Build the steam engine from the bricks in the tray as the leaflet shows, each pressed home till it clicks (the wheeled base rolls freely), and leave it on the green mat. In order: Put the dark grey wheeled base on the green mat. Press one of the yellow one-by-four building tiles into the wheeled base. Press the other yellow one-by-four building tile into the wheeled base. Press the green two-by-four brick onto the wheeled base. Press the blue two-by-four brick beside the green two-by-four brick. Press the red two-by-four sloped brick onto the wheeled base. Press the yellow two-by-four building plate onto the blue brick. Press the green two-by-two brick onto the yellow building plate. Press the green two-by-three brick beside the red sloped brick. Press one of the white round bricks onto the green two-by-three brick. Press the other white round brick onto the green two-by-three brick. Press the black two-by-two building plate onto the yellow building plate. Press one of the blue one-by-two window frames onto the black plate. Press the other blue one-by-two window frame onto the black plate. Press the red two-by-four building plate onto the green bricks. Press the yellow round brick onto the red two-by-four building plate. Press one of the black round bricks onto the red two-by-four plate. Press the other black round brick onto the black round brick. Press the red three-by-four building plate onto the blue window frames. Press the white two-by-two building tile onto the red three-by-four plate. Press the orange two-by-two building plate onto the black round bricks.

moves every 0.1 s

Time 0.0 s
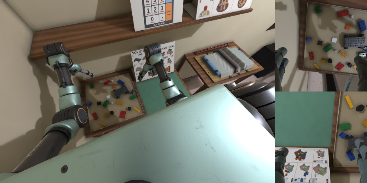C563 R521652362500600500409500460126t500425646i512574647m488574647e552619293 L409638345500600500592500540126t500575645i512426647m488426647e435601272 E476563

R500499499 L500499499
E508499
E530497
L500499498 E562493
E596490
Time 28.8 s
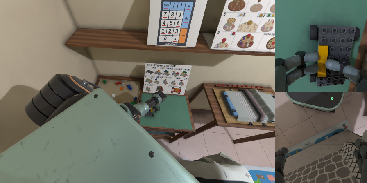C556 R570746187500600500548500587126t500425646i512574647m488574647e537619164 L533712349485599502401485508011t500516628i512489630m488489630e490619300 E544556

L498503498t500494498i500504498m500505498
L498499499500500500500t500498499i500501499m500502499
Lt500501500i500499500m500499500
Lt500503500i500498500m500498500
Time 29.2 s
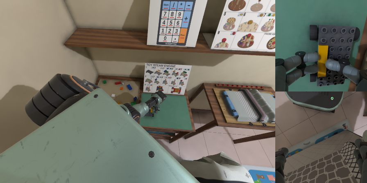C556 R569746186500600500548500587126t500425646i512574647m488574647e536619163 L533711348485599502402485508011t500516628i512488630m488489630e489619299 E544556

Lt500504500i500496500m500496500
Lt500505500i500495500m500495500
L499498500t500505501i500494500m500494500
Lt500505502i500495501m500495501
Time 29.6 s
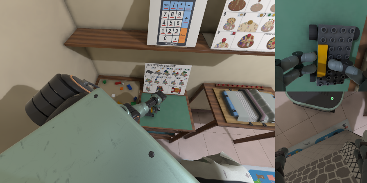C556 R569746186500600500548500587126t500425646i512574647m488574647e536619163 L533711348485599502401485508019t500520628i512484630m488484630e489619299 E544556

Lt500502502
Lt500499501
L499499499t500498500
L498497499t500497500
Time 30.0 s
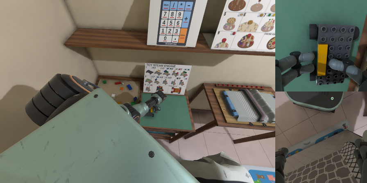C556 R569746186500600500548500587126t500425646i512574647m488574647e536619163 L533711349485599502401485508025t500522630i512480631m488481631e489619299 E544556

L496489500
L490481503501499499500t500499500
L473479508501496499500
L456481514501493498500t500501500
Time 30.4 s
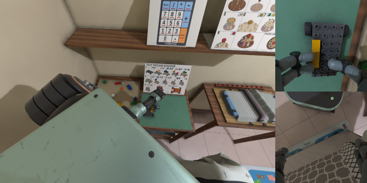C556 R569746186500600500548500587126t500425646i512574647m488574647e536619163 L528705350486599502401486506023t500520629i512480631m488480631e482622296 E544556

L446486519501491498500
L443491520500490498500
L442494521500489497500
L441495520501488497500
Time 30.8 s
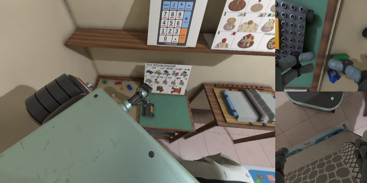C556 R570746186500600500548500587126t500425646i512574647m488574647e536619163 L506701358489599502401489492024t500521630i512480631m488480631e462624298 E544556

L443496520501487497500
L442497520501486497500
L442498520501486497500
L443499519500487497500
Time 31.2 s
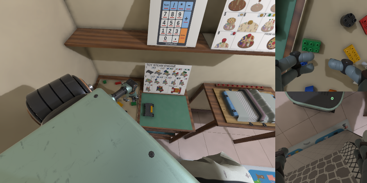C556 R570746186500600500548500587126t500425646i512574647m488574647e536619163 L483700366493600501404494473024t500521630i512480631m488480631e440619305 E544556

L442499520500487497500
L443499520500488497500
L443499520500488497500
L443499519500489497500
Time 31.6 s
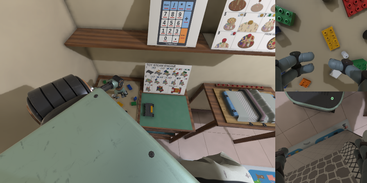C556 R570746186500600500548500587126t500425646i512574647m488574647e537619163 L459700375497600500410497457024t500521630i512480631m488480631e424609312 E544556

L447499518500491498500
L450499517500492499500
L462499513501494499500
L472499509501497499500
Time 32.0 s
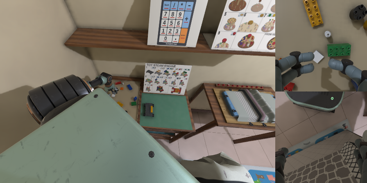C556 R570746186500600500548500587126t500425646i512574647m488574647e537619163 L441700381500600500415499447024t500521630i512480631m488480631e417601317 E544556

L485499504
L495499501
hold
hold
hold
